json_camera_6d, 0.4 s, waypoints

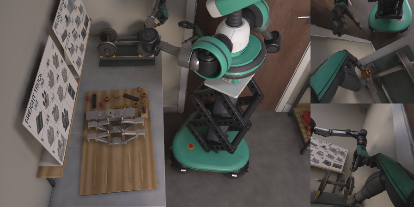R 159 -408 1814, -98 20 4, -18 -77 -61, 96, tips 15 -12 123, 21 106 124, 4 106 125, -13 107 122, -28 104 102. L -3 -460 1771, -59 51 63, -79 -21 -57, 11, tips 16 -29 125, 15 -64 125, 7 -45 63, -10 -43 56, -22 -42 51. Base. Camera 1299, -1 -61 -79
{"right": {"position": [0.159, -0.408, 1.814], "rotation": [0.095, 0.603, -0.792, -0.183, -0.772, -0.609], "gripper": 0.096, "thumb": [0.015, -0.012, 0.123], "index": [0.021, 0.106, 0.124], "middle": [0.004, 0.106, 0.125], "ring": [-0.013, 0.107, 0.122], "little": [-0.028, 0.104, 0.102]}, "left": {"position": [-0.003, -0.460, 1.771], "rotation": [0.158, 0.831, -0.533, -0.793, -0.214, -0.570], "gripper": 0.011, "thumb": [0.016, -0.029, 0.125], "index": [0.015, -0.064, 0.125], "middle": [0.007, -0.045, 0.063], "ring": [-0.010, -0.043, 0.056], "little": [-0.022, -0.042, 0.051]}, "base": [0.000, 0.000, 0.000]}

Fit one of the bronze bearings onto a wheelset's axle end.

{"right": {"position": [0.159, -0.408, 1.814], "rotation": [0.095, 0.603, -0.792, -0.185, -0.772, -0.609], "gripper": 0.096, "thumb": [0.015, -0.012, 0.123], "index": [0.021, 0.106, 0.124], "middle": [0.004, 0.106, 0.125], "ring": [-0.013, 0.107, 0.122], "little": [-0.028, 0.104, 0.102]}, "left": {"position": [-0.010, -0.473, 1.828], "rotation": [-0.023, 0.824, -0.566, -0.743, -0.393, -0.541], "gripper": 0.000, "thumb": [0.017, -0.040, 0.122], "index": [0.017, -0.055, 0.123], "middle": [0.007, -0.045, 0.062], "ring": [-0.010, -0.043, 0.056], "little": [-0.021, -0.041, 0.051]}, "base": [0.000, 0.000, 0.000]}
